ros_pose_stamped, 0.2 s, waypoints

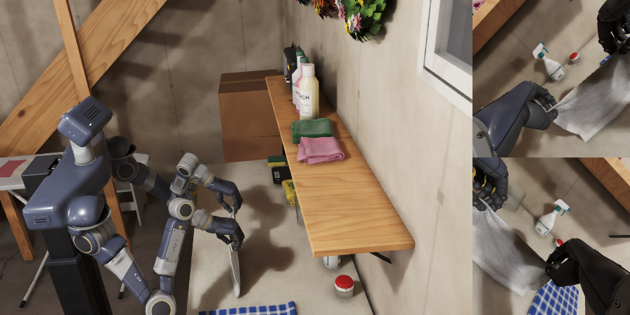R 481 -96 215, 16 3 -99, 97 20 16, 0, tips 17 46 122, 21 61 126, 3 58 125, -12 53 122, -28 56 109. L 481 105 217, 16 -3 -99, -97 18 -16, 2, tips 18 -44 122, 23 -62 126, 5 -60 125, -13 -55 122, -28 -56 109. Base. Camera 560 -1302 1170, -3 89 -46, 100 -2 -9
right_pose: {position: {x: 0.4807, y: -0.0958, z: 0.2154}, orientation: {x: 0.630, y: 0.772, z: 0.061, w: 0.052}}
right_gripper: {position: 0.0000}
right_thumb: {thumb_x: 0.0170, thumb_y: 0.0455, thumb_z: 0.1215}
right_index: {index_x: 0.0211, index_y: 0.0613, index_z: 0.1257}
right_middle: {middle_x: 0.0032, middle_y: 0.0582, middle_z: 0.1250}
right_ring: {ring_x: -0.0125, ring_y: 0.0532, ring_z: 0.1217}
right_little: {little_x: -0.0276, little_y: 0.0557, little_z: 0.1094}
left_pose: {position: {x: 0.4815, y: 0.1052, z: 0.2171}, orientation: {x: -0.638, y: 0.766, z: -0.062, w: 0.053}}
left_gripper: {position: 0.0025}
left_thumb: {thumb_x: 0.0177, thumb_y: -0.0437, thumb_z: 0.1219}
left_index: {index_x: 0.0231, index_y: -0.0619, index_z: 0.1255}
left_middle: {middle_x: 0.0045, middle_y: -0.0604, middle_z: 0.1254}
left_ring: {ring_x: -0.0126, ring_y: -0.0550, ring_z: 0.1221}
left_little: {little_x: -0.0277, little_y: -0.0565, little_z: 0.1094}
base: {forward: 0.0000, left: 0.0000, turn_left: 0.000}

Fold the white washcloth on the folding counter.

right_pose: {position: {x: 0.4677, y: -0.0965, z: 0.2259}, orientation: {x: 0.631, y: 0.772, z: 0.062, w: 0.053}}
right_thumb: {thumb_x: 0.0191, thumb_y: 0.0699, thumb_z: 0.1083}
right_index: {index_x: 0.0201, index_y: 0.0412, index_z: 0.1174}
right_middle: {middle_x: 0.0042, middle_y: 0.0493, middle_z: 0.1209}
right_ring: {ring_x: -0.0125, ring_y: 0.0529, ring_z: 0.1217}
left_pose: {position: {x: 0.4683, y: 0.1055, z: 0.2276}, orientation: {x: -0.638, y: 0.766, z: -0.063, w: 0.056}}
left_gripper: {position: 0.0000}
left_thumb: {thumb_x: 0.0192, thumb_y: -0.0689, thumb_z: 0.1086}
left_index: {index_x: 0.0204, index_y: -0.0419, index_z: 0.1173}
left_middle: {middle_x: 0.0047, middle_y: -0.0503, middle_z: 0.1208}
left_ring: {ring_x: -0.0125, ring_y: -0.0547, ring_z: 0.1220}
base: {forward: 0.0000, left: -0.0002, turn_left: 0.000}
